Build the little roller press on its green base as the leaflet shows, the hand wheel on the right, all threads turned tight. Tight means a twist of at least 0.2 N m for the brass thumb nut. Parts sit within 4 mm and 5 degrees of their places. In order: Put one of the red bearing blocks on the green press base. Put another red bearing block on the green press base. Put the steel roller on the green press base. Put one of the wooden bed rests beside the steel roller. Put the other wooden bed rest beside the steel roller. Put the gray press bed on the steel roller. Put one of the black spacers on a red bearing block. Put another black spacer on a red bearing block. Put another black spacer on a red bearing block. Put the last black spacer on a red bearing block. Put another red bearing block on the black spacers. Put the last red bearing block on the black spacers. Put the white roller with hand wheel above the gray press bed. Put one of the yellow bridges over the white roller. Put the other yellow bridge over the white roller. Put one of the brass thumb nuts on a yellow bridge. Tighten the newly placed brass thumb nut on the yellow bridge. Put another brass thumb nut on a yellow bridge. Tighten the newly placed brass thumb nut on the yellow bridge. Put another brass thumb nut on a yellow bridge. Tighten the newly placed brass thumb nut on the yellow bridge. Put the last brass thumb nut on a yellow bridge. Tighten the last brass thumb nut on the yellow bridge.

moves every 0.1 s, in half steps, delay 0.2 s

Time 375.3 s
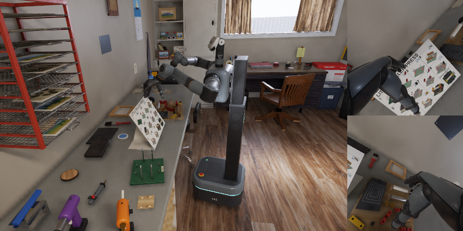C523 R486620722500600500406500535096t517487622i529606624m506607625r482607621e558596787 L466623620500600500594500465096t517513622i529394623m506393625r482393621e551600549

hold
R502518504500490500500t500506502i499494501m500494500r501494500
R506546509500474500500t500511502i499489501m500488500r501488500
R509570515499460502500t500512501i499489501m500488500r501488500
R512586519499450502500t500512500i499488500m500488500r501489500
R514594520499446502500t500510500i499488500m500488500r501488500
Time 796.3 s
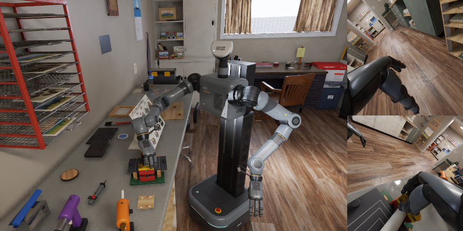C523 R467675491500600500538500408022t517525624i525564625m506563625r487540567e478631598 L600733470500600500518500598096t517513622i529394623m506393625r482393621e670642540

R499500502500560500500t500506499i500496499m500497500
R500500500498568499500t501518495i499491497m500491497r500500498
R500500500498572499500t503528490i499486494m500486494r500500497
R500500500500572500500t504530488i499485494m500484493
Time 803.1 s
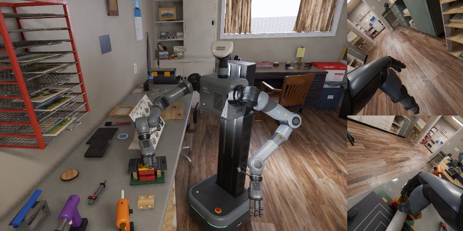C523 R467675491500600501514501401022t516524624i525562625m506565625r487540567e477633602 L601733470500600500518500598096t517513622i529394623m506393625r482393621e670642540

R498500499499572502500t503530490i499487495m500484493r500500497
R498500499499572502500t503530488i499486494m500483492
R497498501500574500500t503530488i499485494m500482492r500500497
R497498501500574500500r500500497
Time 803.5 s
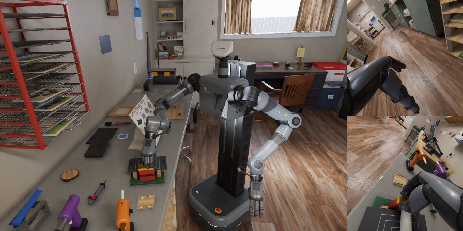C523 R467675491501600501454501411015t517530623i525560624m506563625r487540564e480638603 L601733470500600500518500598096t517513622i529394623m506393625r482393621e670642540

R499498502499574502500
R498498503499574502500r500500497
R498498503500572500500
R498498503502572501500
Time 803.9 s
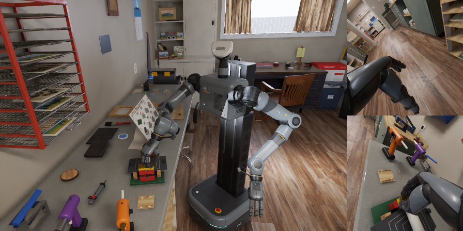C523 R467675491501600500414500449015t517530623i525560624m506564625r487540560e486642595 L601733469500600500518500598096t517513622i529394623m506393625r482393621e670642540

R499498502502574501500r500501498
R501496503502572501500
R501496503500570500500
R502496504500554500500r500501499
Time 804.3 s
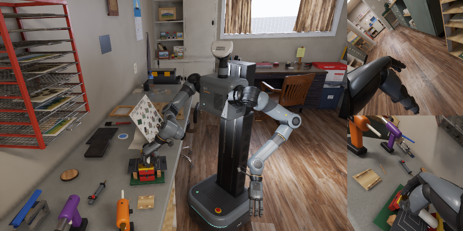C523 R466675491500600500400500495015t517530623i525560624m506564625r487541558e495640582 L600733469500600500518500598096t517513622i529394623m506393625r482393621e670642540

hold
R504496505501506498500
hold
hold
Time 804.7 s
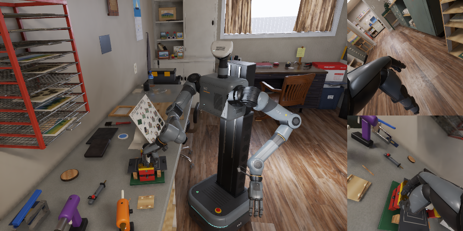C523 R466675491500600500402500520015t517530623i525560624m506564625r487542557e500638576 L600733469500600500518500598096t517513622i529394623m506393625r482393621e670642540

R501498503500500500500
hold
hold
hold
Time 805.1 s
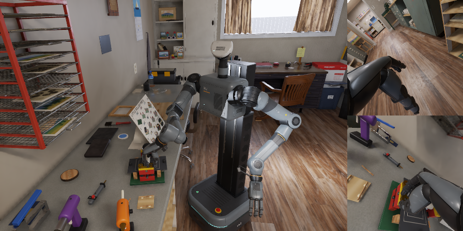C523 R466675491500600500402500521015t517530623i525560624m506563625r487542557e500637576 L600733469500600500518500598096t517513622i529394623m506393625r482393621e670642540

R501498503500500500500
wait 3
Rt502521493i499490497m500487495r500501499
Rt501506499i500497499m500496499r500500499
Rt500499500i500501500m500501500r500499500
Rt500499500i500501500m500501500r500499501
Rt500499500i500501500m500502500
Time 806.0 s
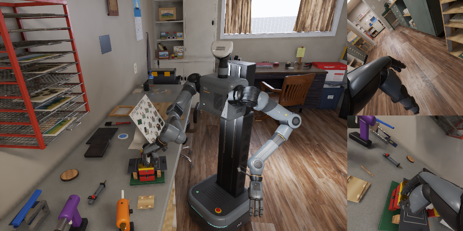C523 R466675491499600500402499521017t517529623i525561624m506564626r486542556e500638576 L600733469500600500518500598096t517513622i529394623m506393625r482393621e670642540

R500500500t500499500i500502500m500502500
Rt499495499i501507499m500506499r500500502
Rt499494500i501508500r500499505
Rt499496500r500499505
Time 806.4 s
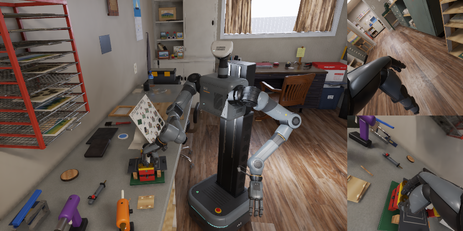C523 R466675491499600500402499521024t517526623i525564624m506567625r487542558e500637576 L600733470500600500518500598096t517513622i529394623m506393625r482393621e670642540

Rt500499501m500501500r500499506
Rt500501500r500500505
R502500501501498498500
R503498502501488498500t500501500e481496512
